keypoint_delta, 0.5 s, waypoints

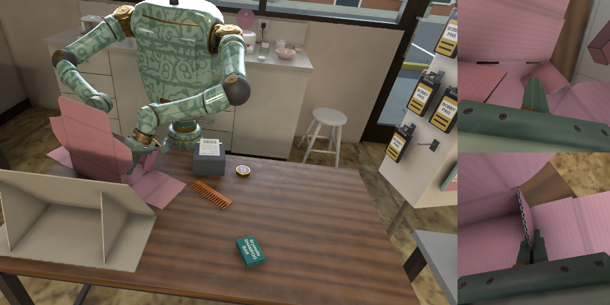R -488 667 857, -23 86 -45, -89 0 46, 2. L -295 632 758, -37 88 -29, -40 -44 -81, 0. Base. Camera 686, 5 57 82, 100 -8 0

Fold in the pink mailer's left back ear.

R498511499499504507507504502 L440498488520501484523505492 B500500500
